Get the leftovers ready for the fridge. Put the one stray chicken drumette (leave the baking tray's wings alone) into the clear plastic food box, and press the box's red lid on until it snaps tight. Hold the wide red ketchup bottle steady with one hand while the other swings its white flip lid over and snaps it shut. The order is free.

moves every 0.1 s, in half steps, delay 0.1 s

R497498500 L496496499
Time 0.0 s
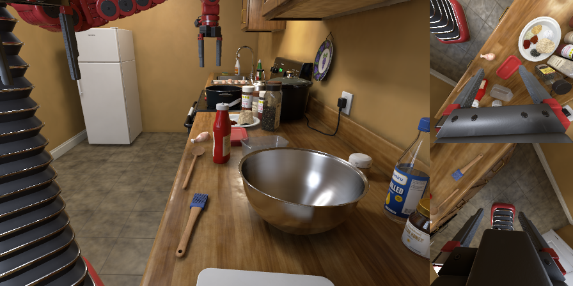C522 R431514348500600500428500431080e382451347 L495521511500600500572500569080e447456503

R496504499 L496502499
R496514499e504516501 L497514500e504516498
R494532500e502534501 L497532500e504532498
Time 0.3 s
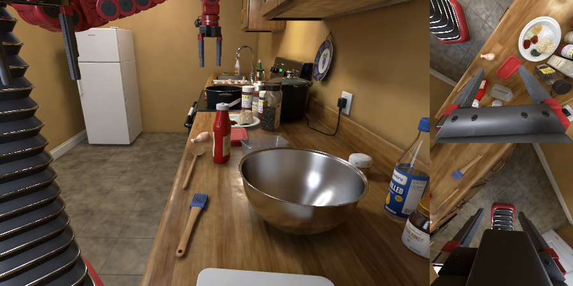C522 R431514348500600500428500431080e383451347 L495521511500600500572500569080e447456502

R496552502e502552501 L497550500e504550498
R497560500e502558501 L496560499e501558498
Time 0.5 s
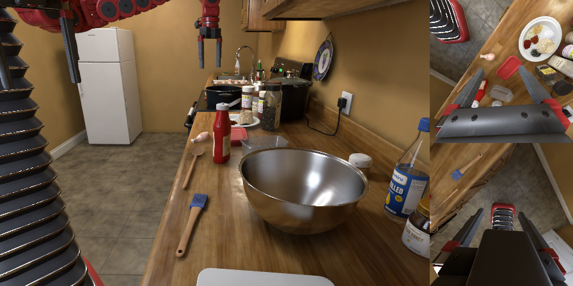C522 R431516348500600500428500431080e382453347 L495523511500600500572500569080e447458502

R497562500e502560501 L496562499e501560498
R496560499e502560501 L497560500e501560498
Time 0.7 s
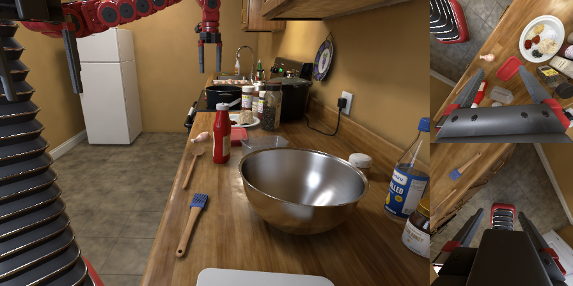C522 R431521348500600500428500431080e382458347 L495527511500600500572500569080e447462502

R494560500e502560501 L497558500e504560498
R494558500e502560501 L496556502e503560500
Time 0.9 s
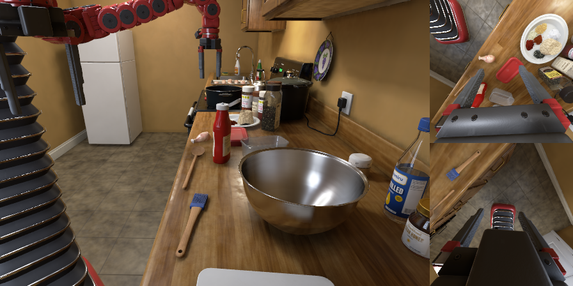C522 R431526348500600500428500431080e382463347 L495533511500600500572500569080e447467502

R496558502e503560500 L497556500e503560497
R497550500e504552501 L497548500e503552497
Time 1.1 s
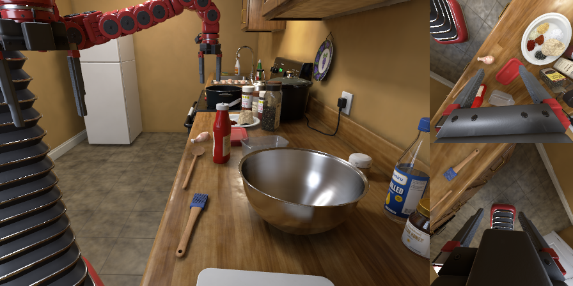C522 R431530348500600500428500431080e382467347 L495537511500600500572500569080e447472502

R497534500e504540501 L497534500e503540497
hold
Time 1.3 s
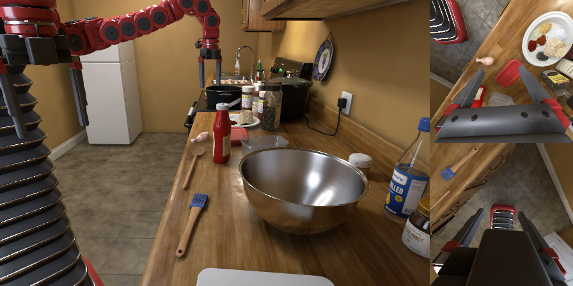C522 R431535348500600500428500431080e382472347 L495542511500600500572500569080e447476503

hold
hold
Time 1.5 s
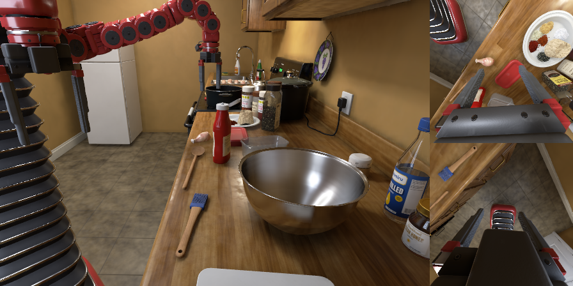C522 R431537348500600500428500431080e382475347 L495544511500600500572500569080e447479502

hold
hold
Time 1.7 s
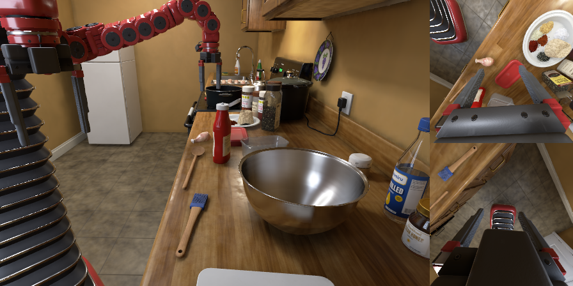C522 R431537348500600500428500431080e382475347 L495544511500600500572500569080e447479502

hold
R517500517504492493500 L505502483493504496460
R541500536508484485500e515528508 L515506462484508494460
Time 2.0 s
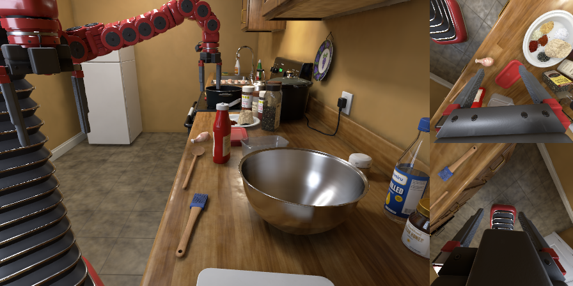C522 R431537348500600500428500431080e383475347 L495544511500600500572500569080e447479502

R571502562512472474500 L527512436474512488460e506518505
R593504582518462465500 L539514417465516485460e510522506
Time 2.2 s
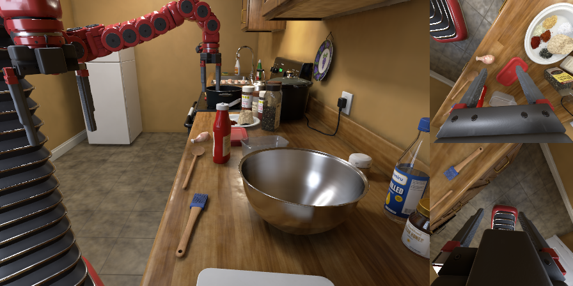C522 R435537351504600502431504428080e383476347 L496545508501600495574502567059e447481503

R607504597520458459500 L542514404459518480460e508526509
R612502606521454455500 L546510396456520477463e504530511
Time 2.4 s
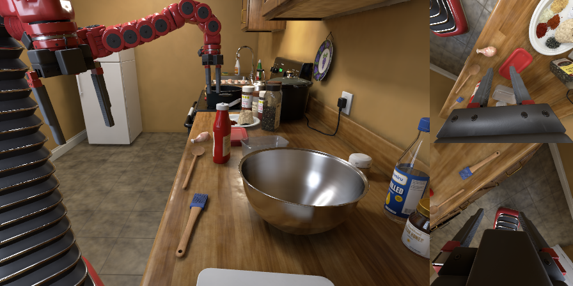C522 R442538357512599508440513422080e385479349 L500546502505599486577505564030e447482503

R612498612520454453500 L544508395456518475500
R611498613521456452500 L543504397456516475500
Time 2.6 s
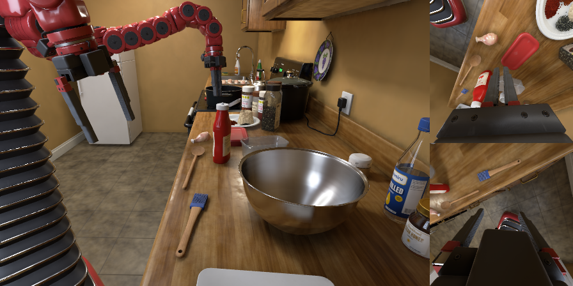C522 R452539365522596515452524416080e388482351 L503547494509596474581508559001e448484504

R605500616519456451500 L540502400457514473500
R604500618519458448500 L539498404457514473500e499552507
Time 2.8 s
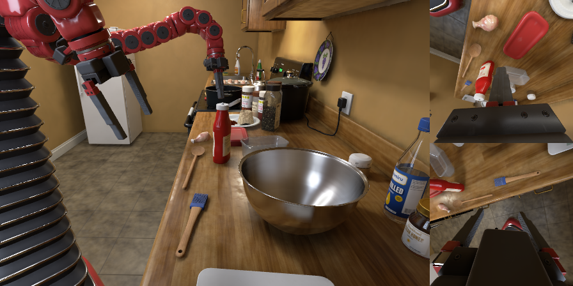C522 R460539373531592523466534412080e390485353 L507548485514592463584509554000e448488505

R601500618519458445500e517548523 L535498406457512473500e496536507
R596502621518460444500 L531492410456512475500
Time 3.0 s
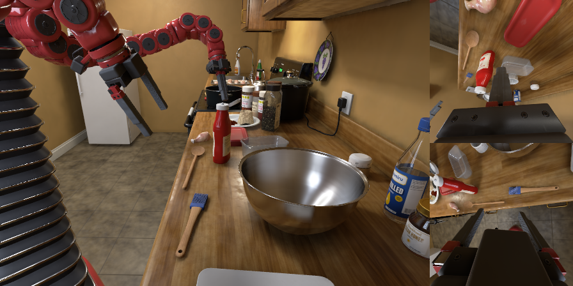C522 R469539382539586532481541411080e393489356 L510548478518586452586509550000e448494505

R592504623515462441500 L527490415456510475500
R585512625510464440500e528600559 L524486418455510476500e504574498
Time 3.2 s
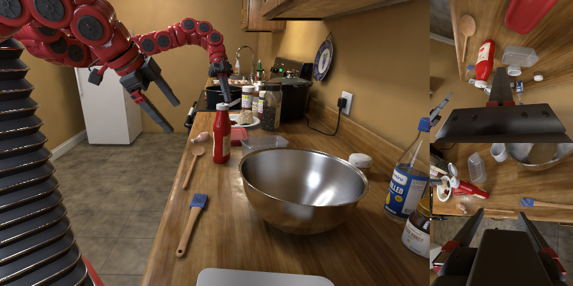C522 R477540391547578540497547412080e394493358 L513548471522578442588509546000e448496505

R579520628504468437500 L520488422455512479500
R571530629500472433500 L515486428455514482500
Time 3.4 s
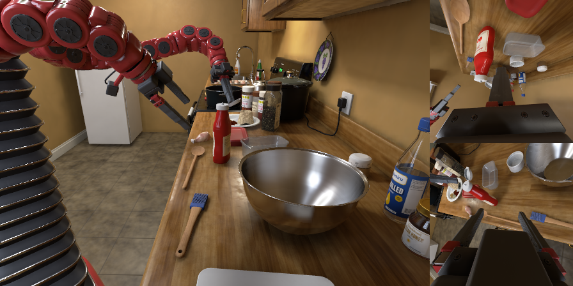C522 R484541401554569548514549414080e397499362 L515547464525569432590509542000e448502505

R558536628493476430500 L506486433458516484500
R544542626485482429500 L500484442461516487500
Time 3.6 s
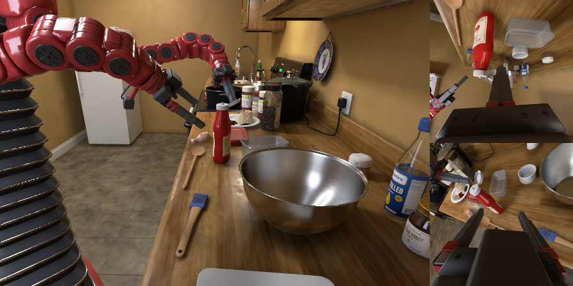C522 R490544411561560552528545415080e398507367 L516546459525559423592510537000e449507505

R527544617478490431500 L496484456468514491500
R513540610474496432500 L497486470477512493500
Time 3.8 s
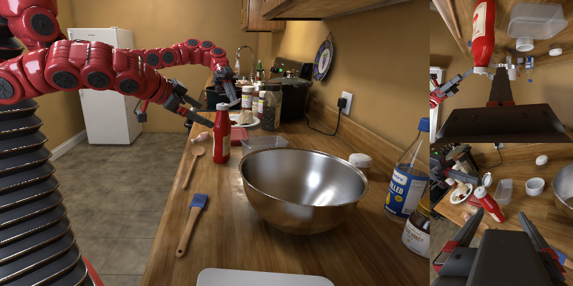C522 R494547421568550553540535415080e398516374 L516546454523550417594511532000e451511505

R502530592473502439500e452588594 L496490483
R492522576474504448500e452582591 L495492490493504499500
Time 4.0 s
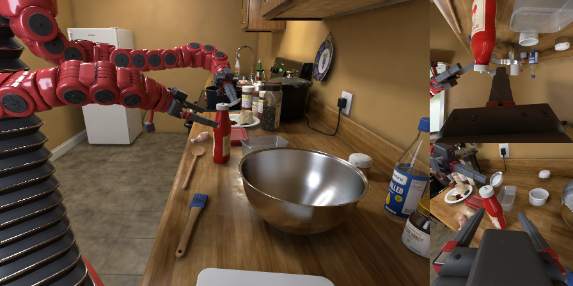C522 R495551429575542551546522414080e395524382 L516545452521545413595511528000e452512505

R489512555479504460500e461566575
R488508538486504474500e472544553
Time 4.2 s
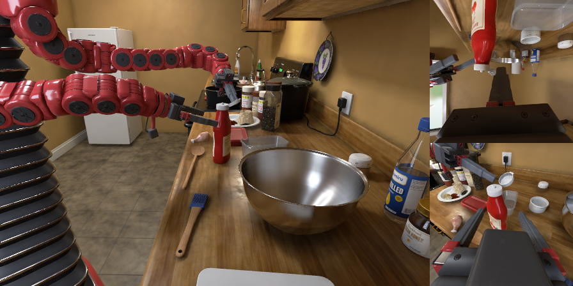C522 R495553435581535548548509413080e392531389 L516545451520543412596512527000e453512504

R493506520492504485500e485524529
Re495510514
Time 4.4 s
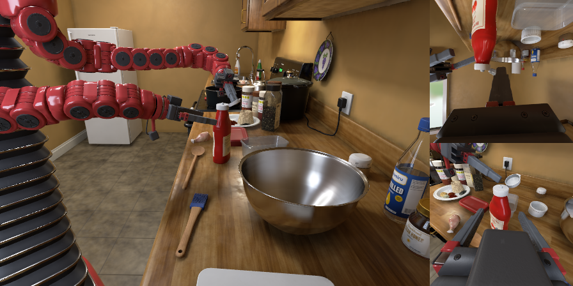C522 R495554438584531545547502412080e389535394 L516544451520543412596512527000e453512504

hold
R496496502500500497500
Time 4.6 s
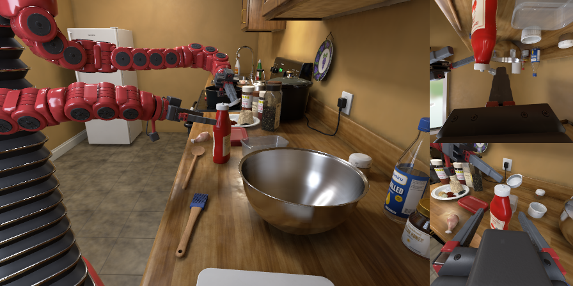C522 R494554438584530545547500411080e388536396 L516544451520543412596512527000e453512504

R496496502
hold
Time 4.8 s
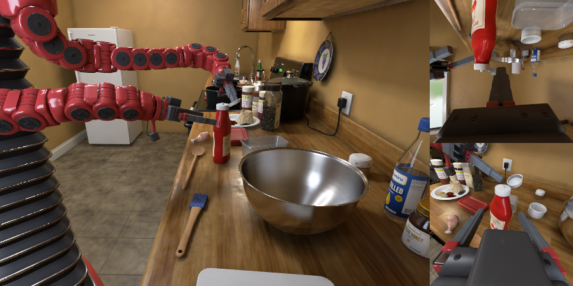C522 R494554439585529544547500411080e388537396 L516544451520543412596512527000e453512504

hold
hold
hold
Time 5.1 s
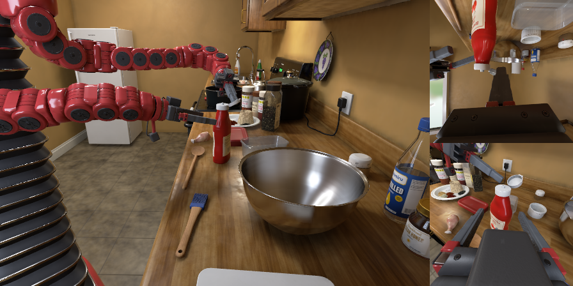C522 R494554439585529545547500412080e388537396 L516544451520543412596512527000e453512504

hold
R493494499 L493494499
hold
R493494499 L493494499
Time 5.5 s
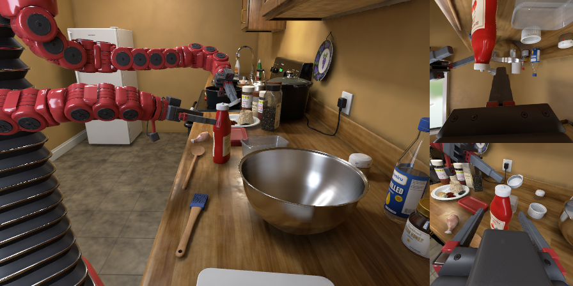C522 R494554439585529545547500412080e387537396 L516544451520543412596512527000e453512504

R494494500 L493494499
hold
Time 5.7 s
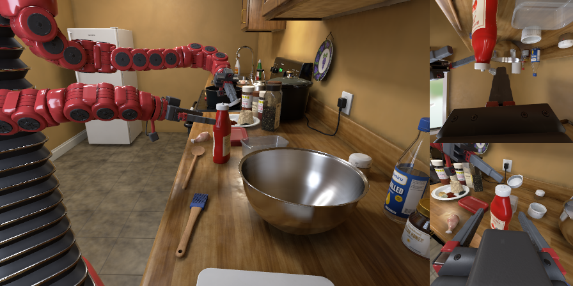C522 R494554438585529545547500411080e387537396 L516544451520543412596512527000e453512504

hold
hold
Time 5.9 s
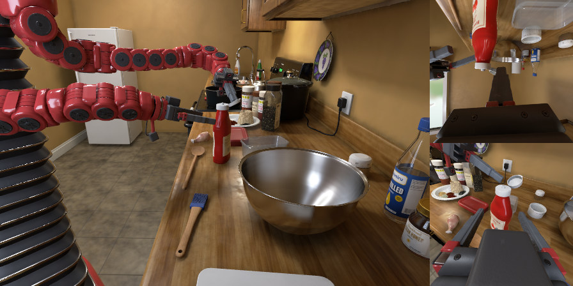C522 R494554439585529545547500411080e387537396 L516544451520543412596512527000e453512505

R512500513500500500488
R530504524
R552508532
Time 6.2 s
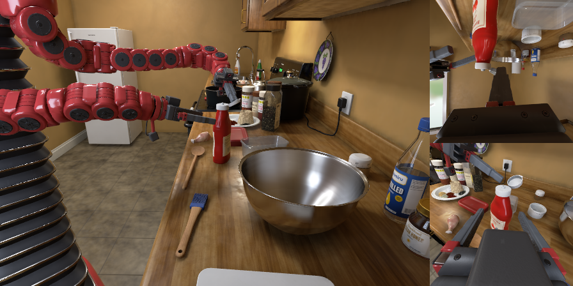C522 R494554439585529545547500412080e387537396 L516544451520543412596512527000e453512505

R564512530499502502500
R561506527
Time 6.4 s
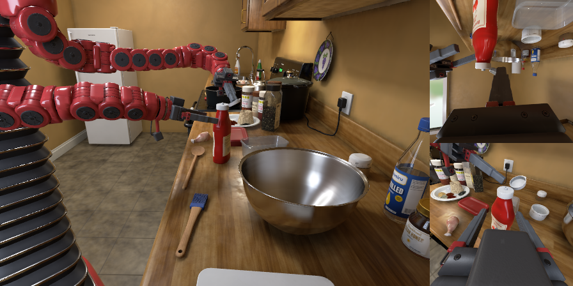C522 R498555442584529545547500412068e392533396 L516544451520543412595512527000e453512505

R550498525500504500500
R530492518 L494496500
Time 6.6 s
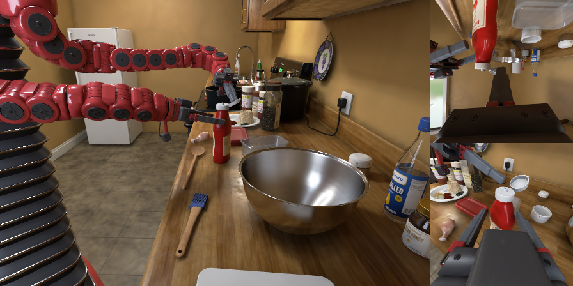C522 R503557444584530545547500412068e397532398 L516544451520543412595512527000e453512505

R514492512
hold
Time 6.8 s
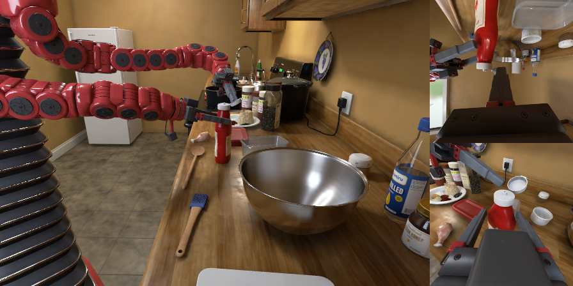C522 R507556445585530544546500411068e400531401 L516544451520543412596512527000e453512504

L496496499
hold
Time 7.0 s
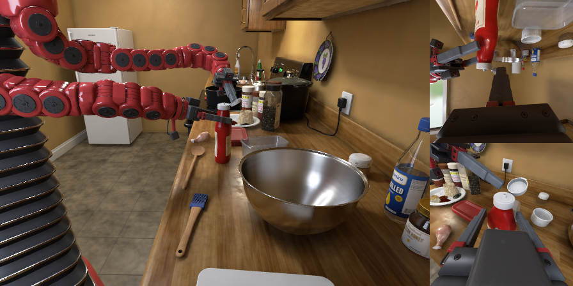C522 R508556446585530544546500411068e401531402 L516544451520543412596512527000e453512505

hold
R496496499500500500495
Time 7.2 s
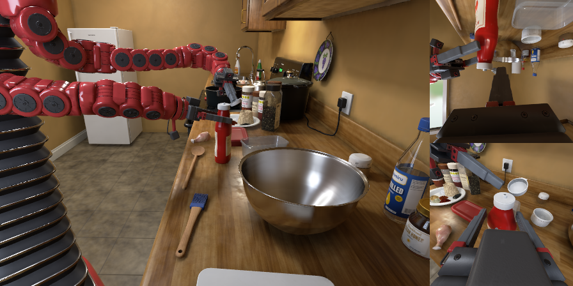C522 R508556446585530544546500411068e401531402 L516544451520543412596512527000e453512505

hold
hold
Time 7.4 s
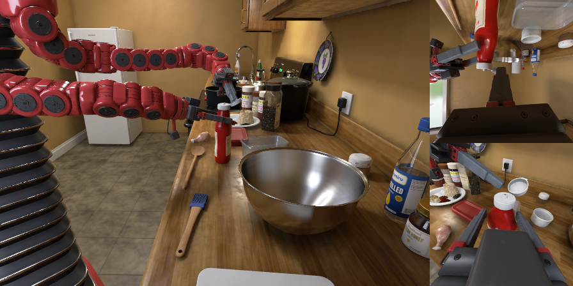C522 R508556446585530544546500411068e401531402 L516544451520543412595512527000e453512505

R493496499500500500495
L494498500
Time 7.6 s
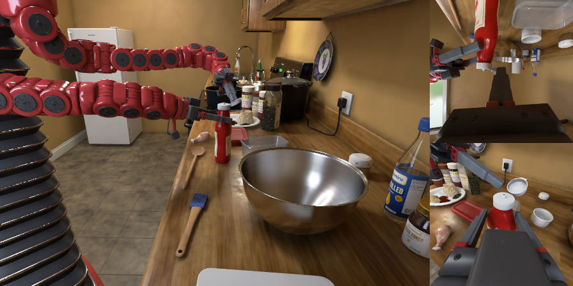C522 R508556446585530544546500411063e401531402 L516544451520543412596512527000e453512504

R494498500500502500495
R494498500
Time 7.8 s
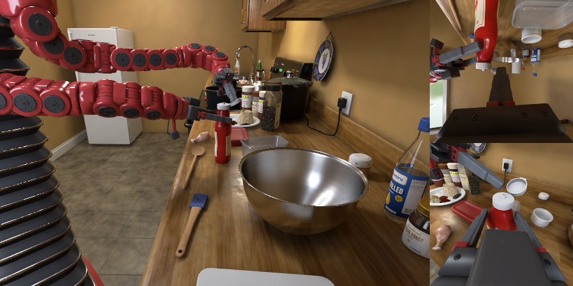C522 R508556446585530544546500411062e401531402 L516544451520543412596512527000e453512504

R494498500500500500495
hold
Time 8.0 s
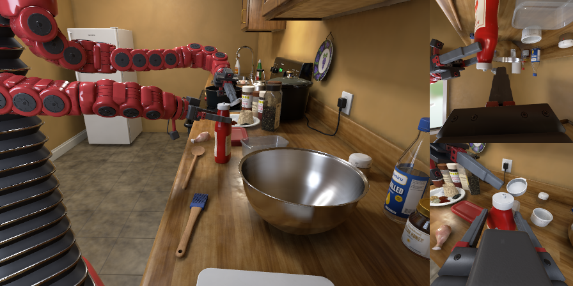C522 R508556446585529543545500411061e401530402 L516544451520543412596512527000e453512505

hold
hold
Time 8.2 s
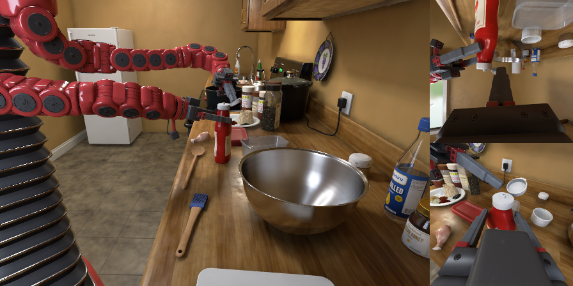C522 R508556446585529544545500411061e401531402 L516544451520543412596512527000e453512505

hold
R494498500500500500505 L502510486500492500500
L508520470500486500500e481548476
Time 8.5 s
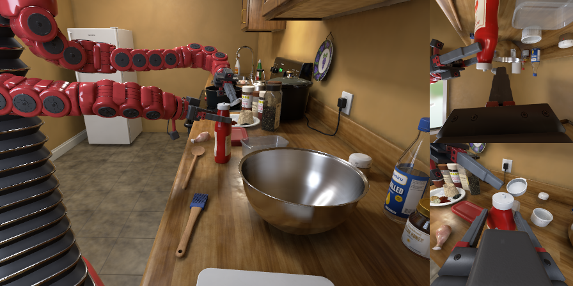C522 R508556446585529544546500411061e401531402 L516544451520543412596512527000e453512505

L514530454500478500500e472568459
L518524446498474499500e471570448
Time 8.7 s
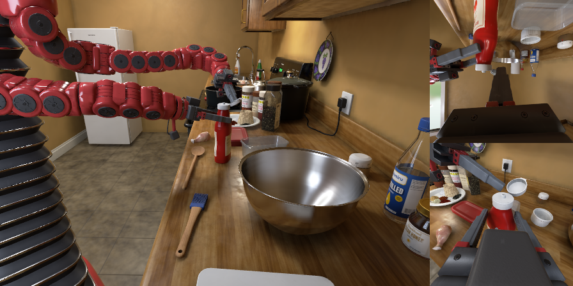C522 R508556446585529544546500411061e401531402 L516546450522543413595512530000e452515503

R494498500 L523500456500476497500e480542453
L522470466e492506466
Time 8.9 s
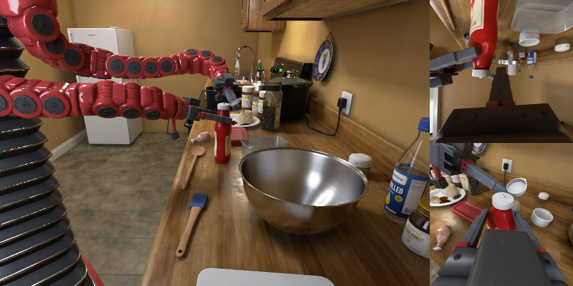C522 R508556446585529544546501411061e401532403 L518549446527544414593512535000e449521500

L510448480498490499500e496478486
R495500503497500500505 L498436487e495468496
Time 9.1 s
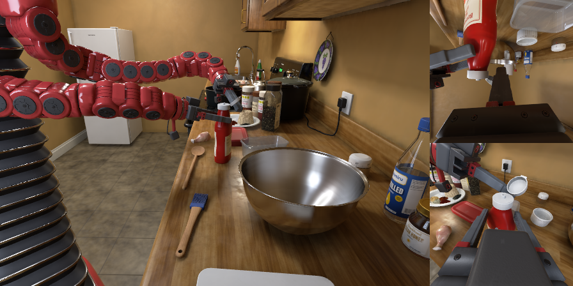C522 R508556445585529544545501411059e401532403 L520548442532543416591511541000e448523496

R495500503499500502505 L480434498e486476501
L463438502500500500500e480488498
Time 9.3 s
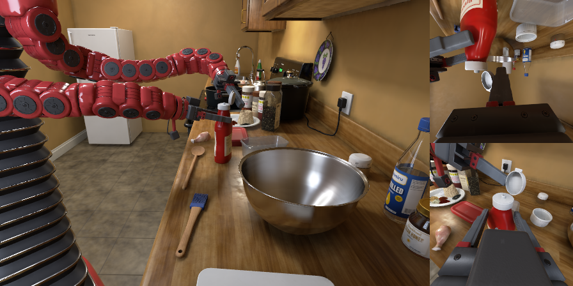C522 R508556446585529543545500411058e401532403 L520543441534543416590512542000e448521496

R493500502 L448454510
R493500502500500500505 L436470513
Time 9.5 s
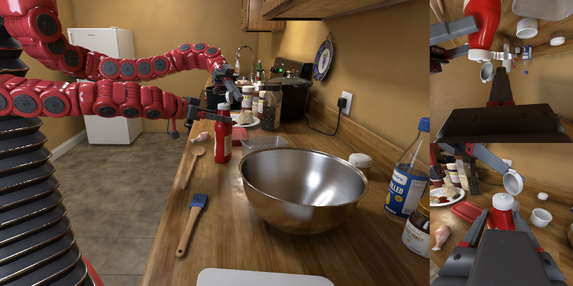C522 R508556446585529543545500411058e401531403 L518538441535543417590511543000e446519496

L429486515
L427500513
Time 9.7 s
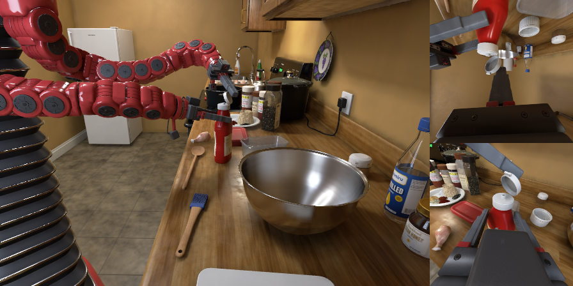C522 R508556446585529543545500411058e401531403 L514535442535543417590511543000e443521495

L431512509e469544462
L441522504e466526462
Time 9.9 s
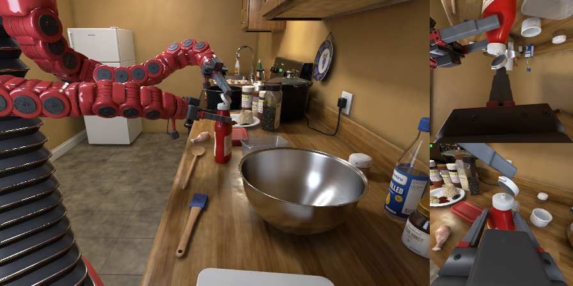C522 R508556446585529543545500411058e401532403 L509535444535543417589511543000e440525492

L457526500e471512472
L472526499e479506484
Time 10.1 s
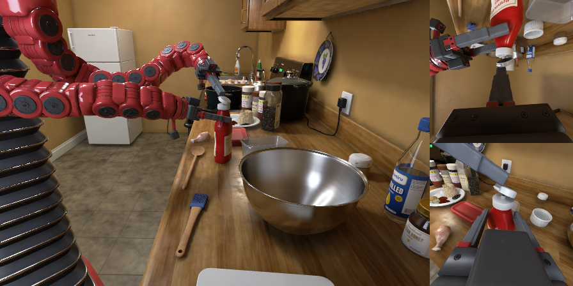C522 R508556446586529543545500411058e401532403 L504536444535543417589511544000e438528488

L484522500e488504495
L493520499
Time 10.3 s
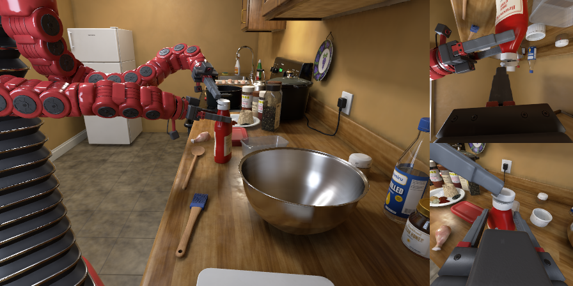C522 R508556446586529543545500411058e401532403 L502539444535543416590511543000e436529486

L496520499
L497520497
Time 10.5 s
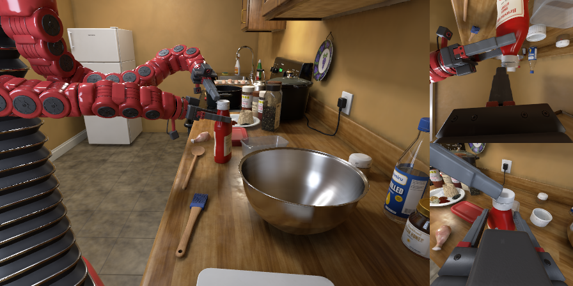C522 R508556446585529543545500411057e401532403 L501540444535542416590511543000e435529486

L498518499
R496500502499500502505
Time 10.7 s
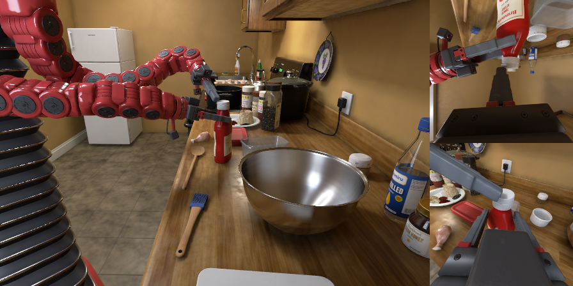C522 R508555446585529543545500411057e401532403 L501540444535542416590511542000e435530485

L500516500
R499502502
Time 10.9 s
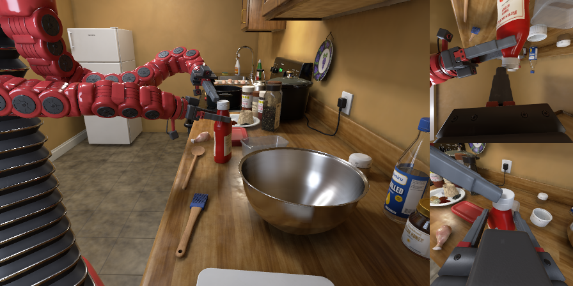C522 R507555446585529543545500411057e401532403 L500541444535541416590511542000e435530485

hold
hold
